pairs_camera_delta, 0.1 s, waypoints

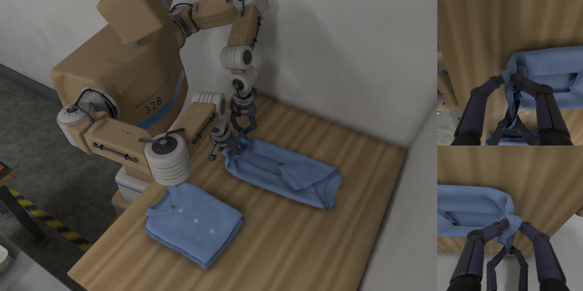R 33 21 1153, 18 41 90, -88 -34 33, 1, tips 0 -8 145, 0 9 147. L 85 -54 1219, 4 64 77, 88 35 -33, 0, tips 0 8 145, 0 -8 146. Base. Camera 1744, -2 -67 -74

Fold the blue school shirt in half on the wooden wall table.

R: position x=+23 y=-4 z=-28 rotation rx=+0.3 ry=+0.2 rz=-0.2 grip=-1 thumb thumb_x=+0 thumb_y=+23 thumb_z=-13 index index_x=+0 index_y=-36 index_z=-24 | L: position x=+23 y=-10 z=-22 rotation rx=+1.9 ry=+1.0 rz=-0.7 grip=-1 thumb thumb_x=+0 thumb_y=-22 thumb_z=-13 index index_x=+0 index_y=+36 index_z=-23 | base forward=+0 left=+0 turn_left=+0.1
